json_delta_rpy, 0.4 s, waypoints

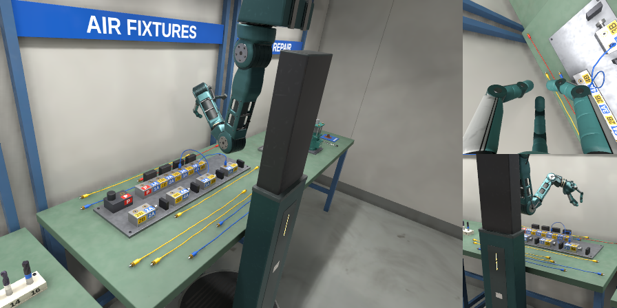R 440 -210 294, 33 -42 -84, -32 79 -52, 27, tips 0 -21 152, 19 11 153, -19 11 153. Base. Camera -463 875 730, 50 -76 -41, -80 -59 12

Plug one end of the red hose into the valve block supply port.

{"arm": {"position": {"x": 37.2, "y": -136.8, "z": 90.0}, "rotation": {"roll": -19.0, "pitch": -5.8, "yaw": -4.7}, "thumb": {"thumb_x": 0.0, "thumb_y": -0.6, "thumb_z": -0.1}, "index": {"index_x": 0.2, "index_y": 0.1, "index_z": 0.1}, "middle": {"middle_x": 0.3, "middle_y": 0.3, "middle_z": 0.0}}, "base": {"forward": 0.2, "left": 0.0, "turn_left": 0.0}}
